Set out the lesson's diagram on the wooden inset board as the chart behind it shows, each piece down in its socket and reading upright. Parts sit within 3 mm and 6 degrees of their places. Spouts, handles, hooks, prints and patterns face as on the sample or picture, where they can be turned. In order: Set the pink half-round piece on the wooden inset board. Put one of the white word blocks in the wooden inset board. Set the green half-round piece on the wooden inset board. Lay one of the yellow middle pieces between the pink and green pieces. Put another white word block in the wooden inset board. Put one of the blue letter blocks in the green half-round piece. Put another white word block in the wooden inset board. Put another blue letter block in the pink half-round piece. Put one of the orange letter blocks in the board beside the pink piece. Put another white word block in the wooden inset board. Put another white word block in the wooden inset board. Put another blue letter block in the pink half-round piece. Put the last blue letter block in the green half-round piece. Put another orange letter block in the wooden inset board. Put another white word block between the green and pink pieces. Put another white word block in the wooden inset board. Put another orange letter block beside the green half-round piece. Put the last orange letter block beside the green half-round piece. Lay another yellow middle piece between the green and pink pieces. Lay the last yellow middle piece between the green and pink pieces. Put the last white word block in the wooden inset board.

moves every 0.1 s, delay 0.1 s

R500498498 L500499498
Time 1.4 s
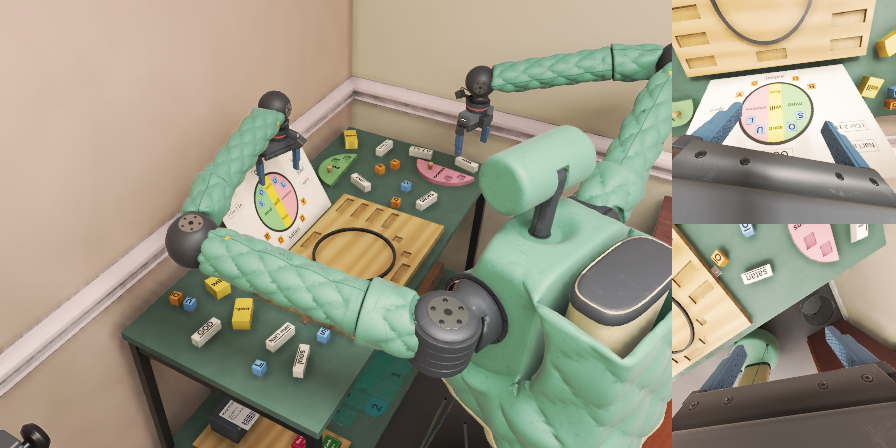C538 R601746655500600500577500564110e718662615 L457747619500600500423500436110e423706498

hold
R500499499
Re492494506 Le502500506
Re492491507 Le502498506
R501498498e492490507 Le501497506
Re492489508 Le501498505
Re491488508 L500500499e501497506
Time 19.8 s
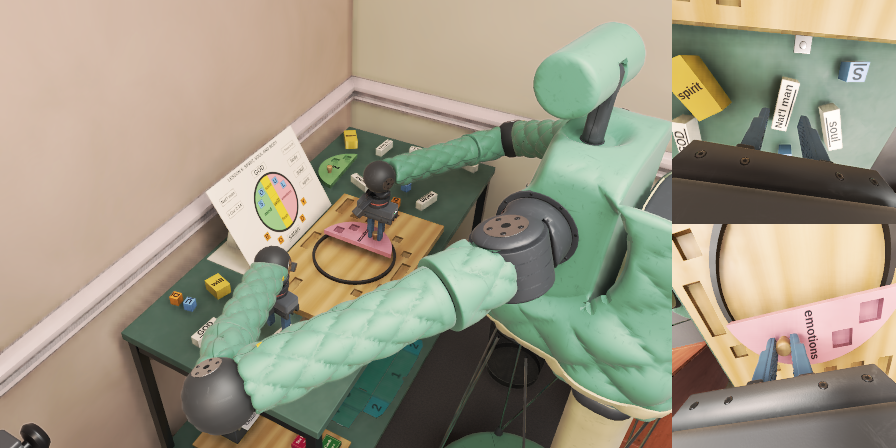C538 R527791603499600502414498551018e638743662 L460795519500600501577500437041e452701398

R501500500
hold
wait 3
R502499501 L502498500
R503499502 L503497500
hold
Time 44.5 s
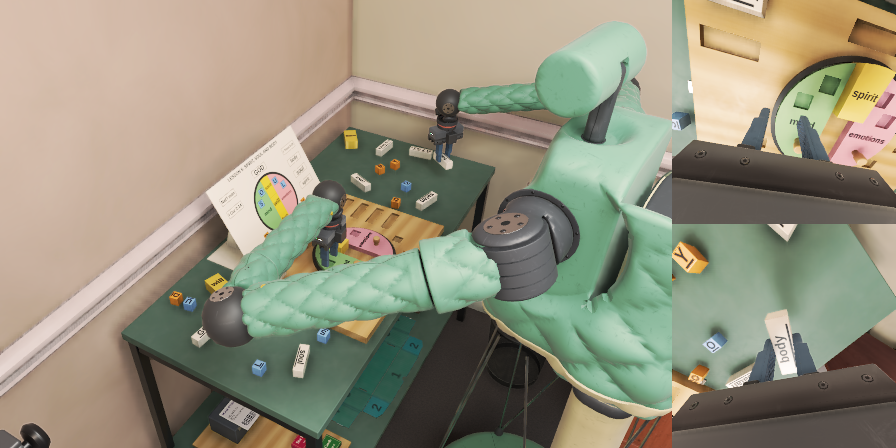C538 R588788701501600500593499537024e707707664 L492788572500600500548500588040e446720454

R446499459500521501500 L496499432500498499500e503490437
R447498460500521500500 L496499434
R445499459500522500500e447533504 L495500433499498500500
R446499459500522500500 L496503441
R447498460500521501500 L497506452500499500500
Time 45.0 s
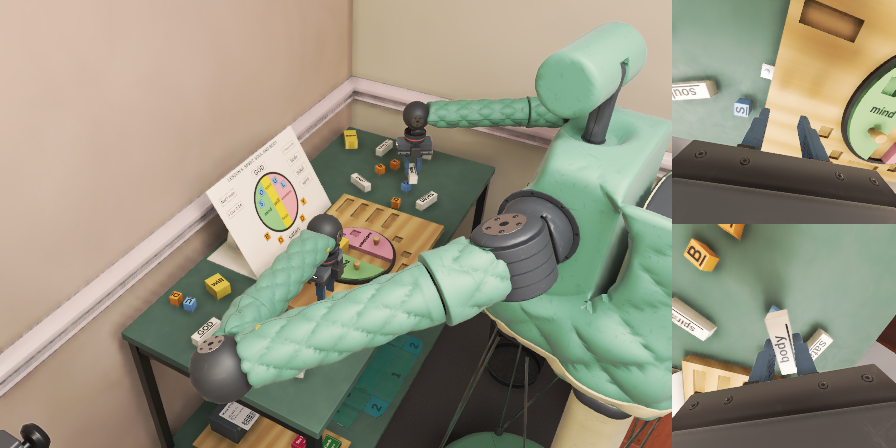C538 R559788681500600500600500498024e685724667 L490788536500600501545500589040e448714418

R446499459500522501500 L498509465
R447499461500522500500 L499512478
R448500462500520500500 L500512489
R453502465500517500500e445522490 L500509496
R461505469500512501500 L501504499
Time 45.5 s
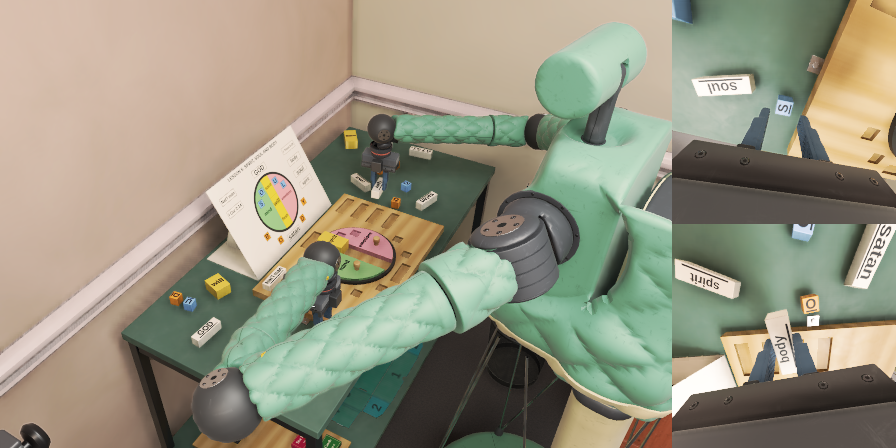C538 R531788661500600500592500460024e657740664 L488794520500600501545499590040e453712402

R471509477501507501500
R485514487
R495516495
R501514500
R502510501
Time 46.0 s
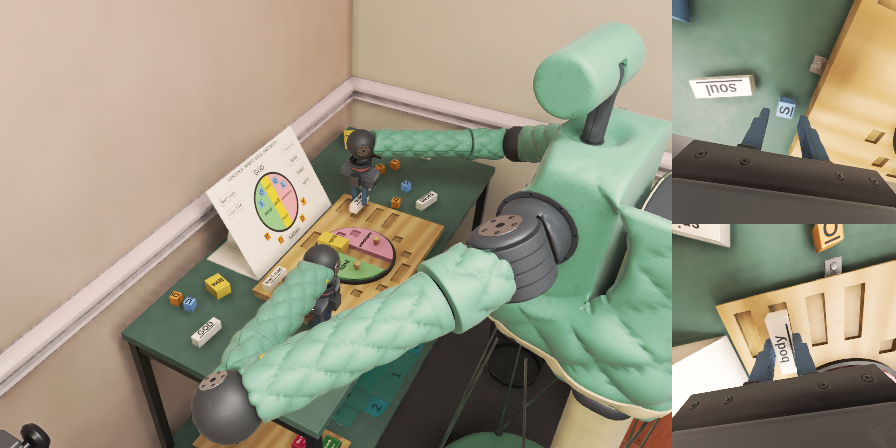C538 R517795650500600501586500449024e643747660 L488795520500600501545499590040e453712401

hold
R501500500
hold
hold
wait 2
R503499501 L502499501
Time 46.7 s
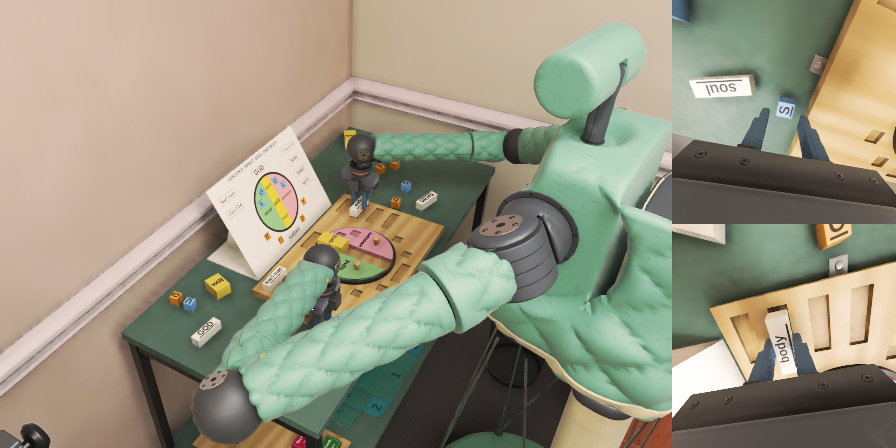C538 R517797650500600501586501449024e643748660 L488795520500600501545500590040e453712401

hold
L502499501
hold
hold
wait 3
R501500501 L501502500
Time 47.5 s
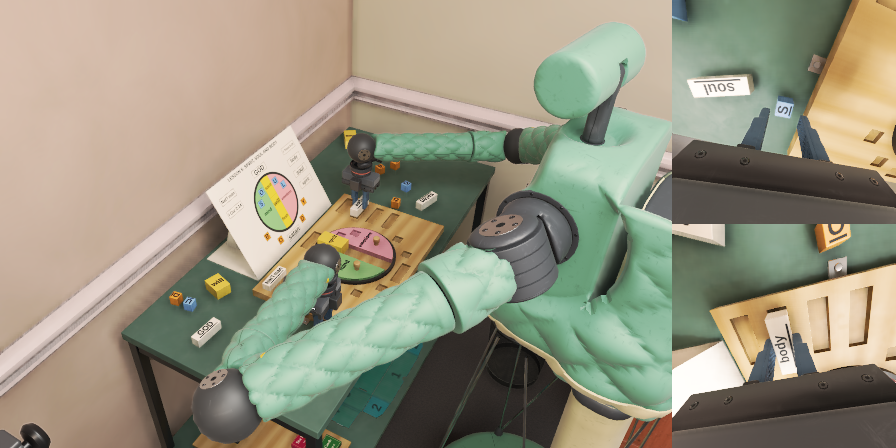C538 R517798651500600501586501449024e644748660 L488795520500600501545500590040e453713402

R501502502 L502507499
R501504501 L502512499
R501505500 L501516499e499505508
R501504501 L501516500
R501503501 L501513500
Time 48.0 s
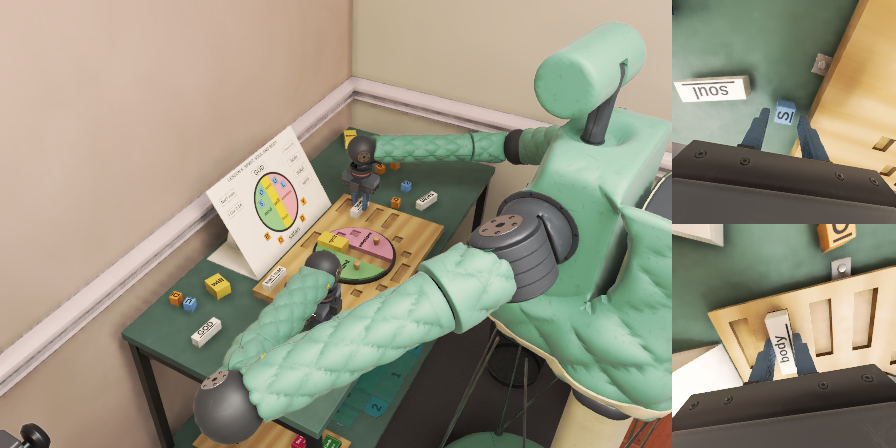C538 R517800651500600501586500449024e644748659 L489801520500600500545500590040e453714403

R501502500 L501508499
R501501498500500500500 L501504499
R501500498 L501501500
hold
hold
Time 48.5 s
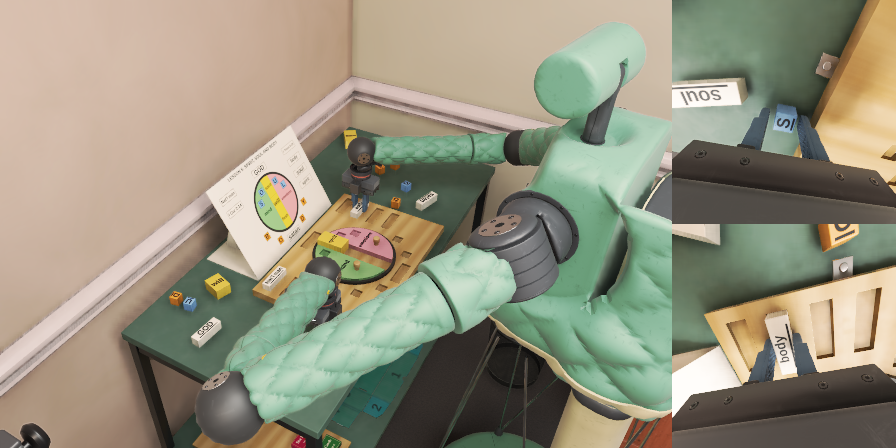C538 R517801651500600500586500449024e644749659 L488805520500600501545500590040e453716403

R501500500500500500510 L501498500499501500460
R501500500500500500508
L501499500500500500500
hold
hold
hold
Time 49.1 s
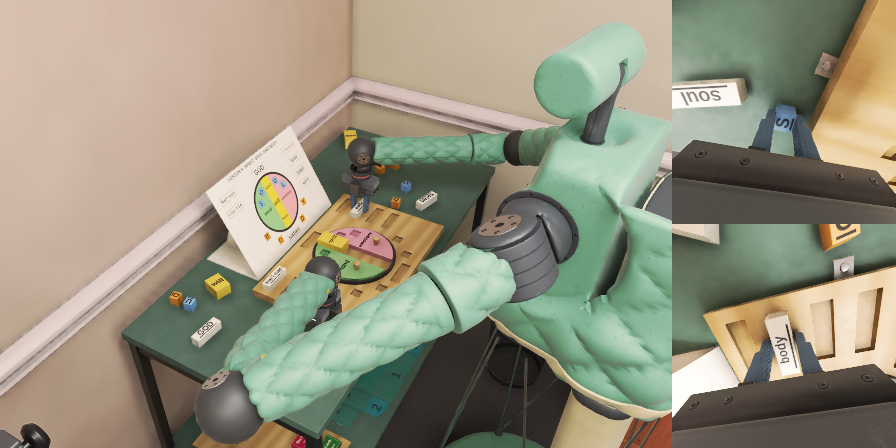C538 R517801651500600500586500449032e644749659 L488805520500600500545500589024e453716404

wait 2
R501492499 L501492500
R502484500 L501483500
R503477505 L501472501500501500500
R505476511500500500508e497488507 L502466504500504500500
R508479525 L502466514500511500500
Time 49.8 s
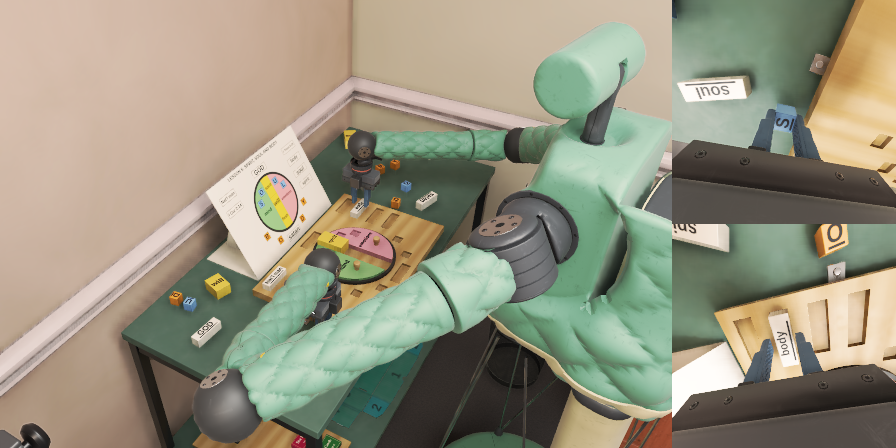C538 R518795653500600500586500449032e644747660 L488797520500600500546500589024e453714403

R511485540500501500500 L502471524500519500500
R514492552500502500500 L502478535500528500500e485494541
R516496557 L503484542500534500500
R517498559500501500500 L504489546500537500500
R517498559500502500500e504488506 L504493547500539500500
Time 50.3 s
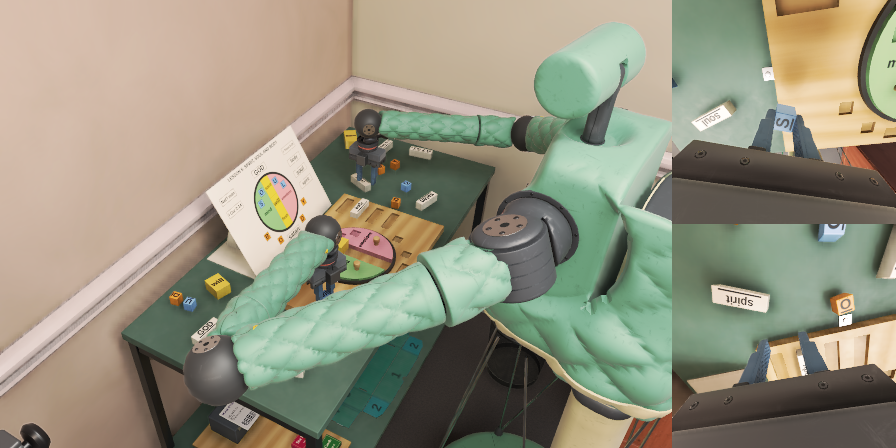C538 R524790677500600500585500448040e650740664 L489785537500600500581500559024e447710418

R517497561e502487506 L504495549501540501500
R517497560500502500500e498489505 L504497548501540500500
R517498558 L503498547500539500500
R517498559501502500500 L502498547500539500500
R516498559 L503500544501535500500
